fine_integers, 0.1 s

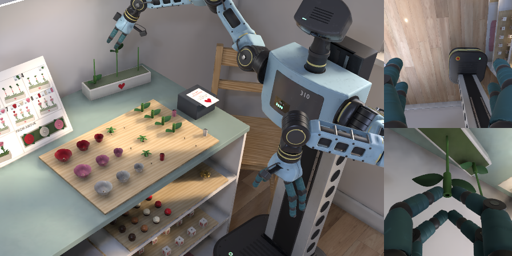R 284 -806 1019, 33 -37 -87, 75 66 1, 7, tips 19 -12 131, 19 11 131, -19 7 130, -19 -7 130. L 447 233 1087, 0 0 -100, 0 -100 0, 112, tips 19 66 131, 19 -66 131, -19 -66 131, -19 66 131. Base. Camera 1291 760 2012, -55 -57 -61, -76 64 8
28379,-80642,101897,10964,24105,-2809,745,1859,-1245,13098,1857,1120,13148,-1857,659,13041,-1857,-710,13032,44713,23274,108684,-31409,-3,42,11170,1857,6611,13104,1857,-6607,13105,-1857,-6607,13105,-1857,6614,13101,0,0,0

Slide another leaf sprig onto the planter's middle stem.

28424,-80680,101296,10958,24098,-2809,0,1859,-926,13000,1857,521,12922,-1857,453,12949,-1857,-504,12941,44701,23275,108686,-31419,-2,24,11170,1857,6611,13104,1857,-6607,13105,-1857,-6607,13105,-1857,6614,13101,-1,-13,3
